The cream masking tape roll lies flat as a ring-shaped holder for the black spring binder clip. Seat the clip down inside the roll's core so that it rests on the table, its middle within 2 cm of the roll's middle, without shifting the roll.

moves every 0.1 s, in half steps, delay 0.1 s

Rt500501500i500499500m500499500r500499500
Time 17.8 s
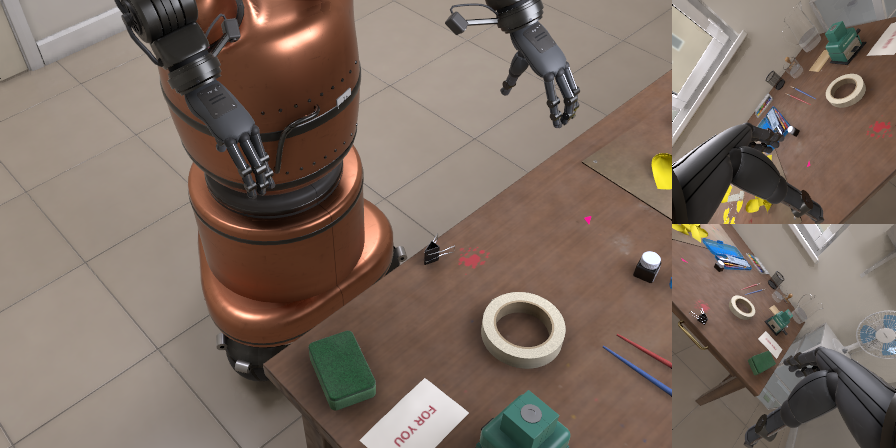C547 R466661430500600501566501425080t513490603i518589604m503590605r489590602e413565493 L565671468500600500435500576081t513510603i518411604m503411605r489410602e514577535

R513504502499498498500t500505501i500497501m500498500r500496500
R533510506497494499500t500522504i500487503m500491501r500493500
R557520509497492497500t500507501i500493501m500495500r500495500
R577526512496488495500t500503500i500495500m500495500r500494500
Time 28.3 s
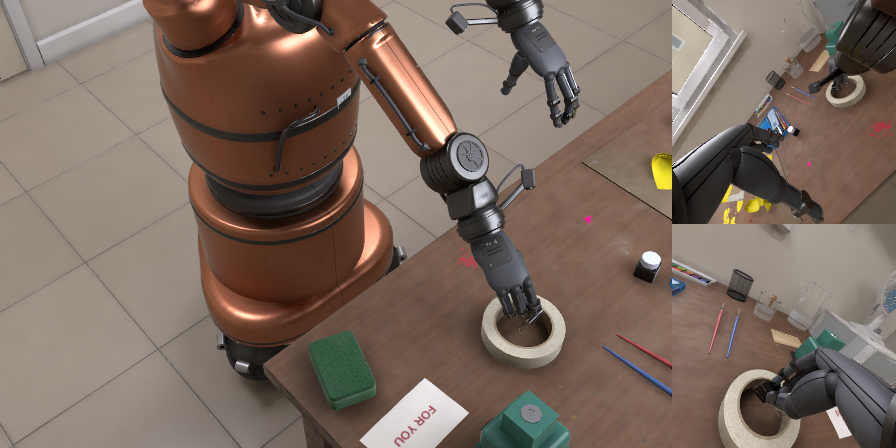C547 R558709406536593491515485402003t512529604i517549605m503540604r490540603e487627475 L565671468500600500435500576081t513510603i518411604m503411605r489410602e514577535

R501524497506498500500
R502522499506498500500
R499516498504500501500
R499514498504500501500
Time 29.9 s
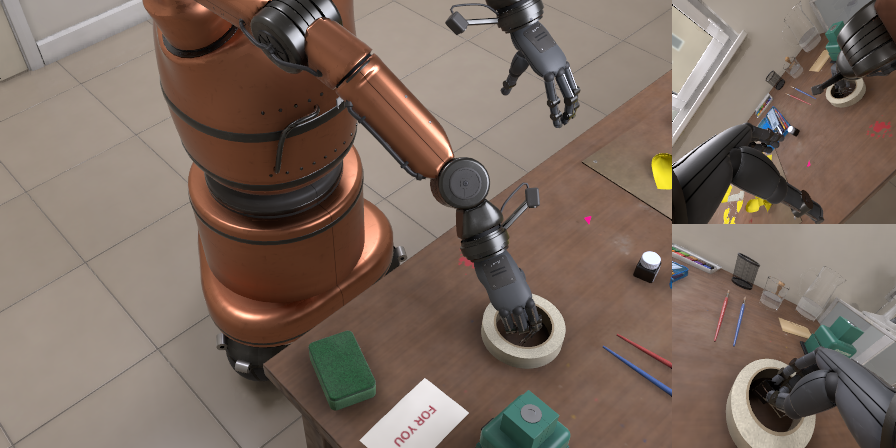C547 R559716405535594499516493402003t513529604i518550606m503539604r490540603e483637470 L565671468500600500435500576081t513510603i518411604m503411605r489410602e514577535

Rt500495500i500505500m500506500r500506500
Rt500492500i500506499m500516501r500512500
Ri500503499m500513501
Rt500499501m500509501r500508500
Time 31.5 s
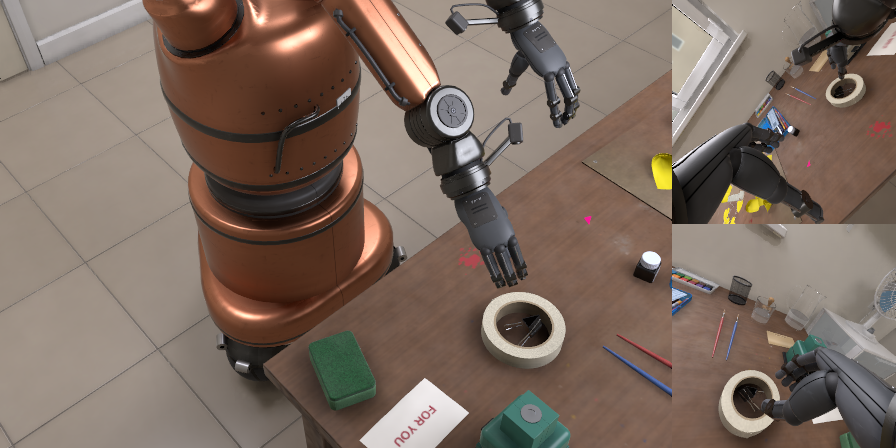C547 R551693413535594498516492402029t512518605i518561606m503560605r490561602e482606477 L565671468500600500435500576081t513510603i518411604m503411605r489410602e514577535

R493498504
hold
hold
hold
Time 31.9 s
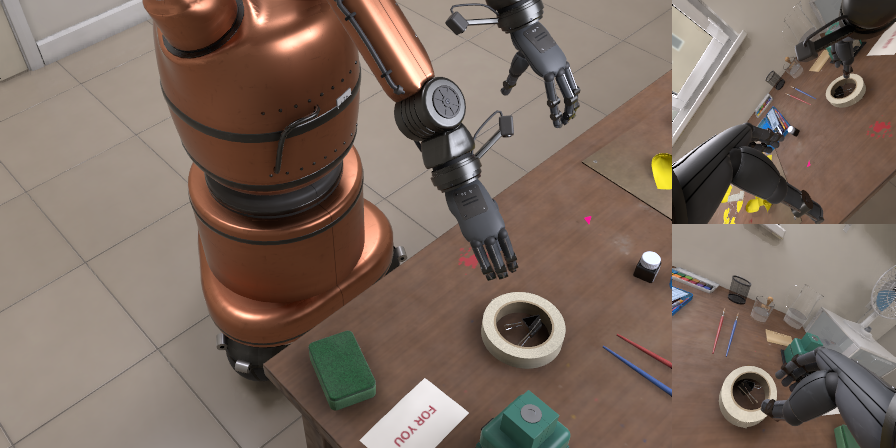C547 R549692414534594498516493402029t512518605i518561606m503560605r490561602e482603479 L565671468500600500435500576081t513510603i518411604m503411605r489410602e514577535

hold
hold
hold
hold
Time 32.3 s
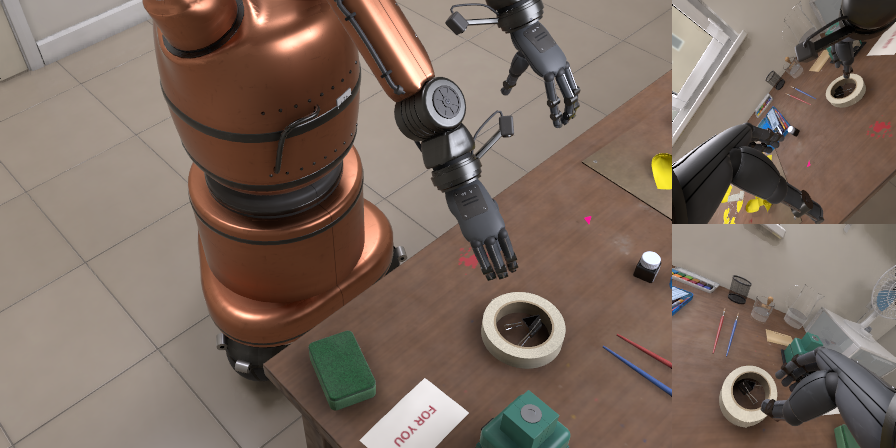C547 R549692414534594499516493402029t512518605i518561606m503560605r490561602e482603479 L565671468500600500435500576081t513510603i518411604m503411605r489410602e514577535

hold
hold
hold
hold
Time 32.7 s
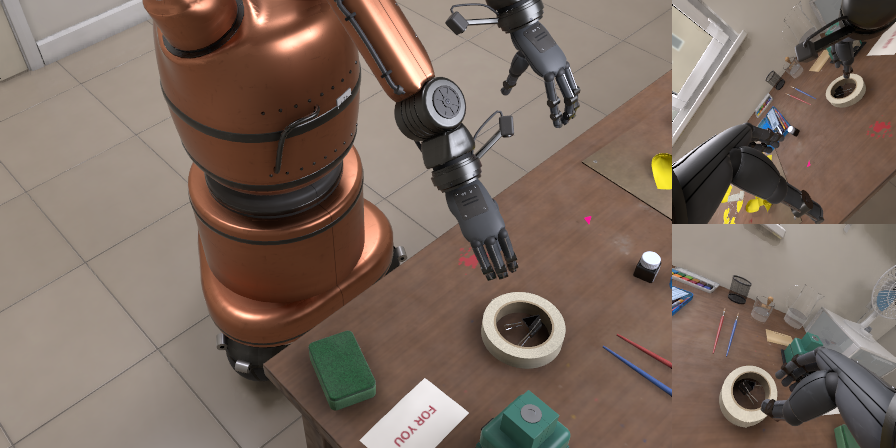C547 R549692414534594499516493402029t512518605i518561606m503560605r490561602e482603479 L565671468500600500435500576081t513510603i518411604m503411605r489410602e514577535

done
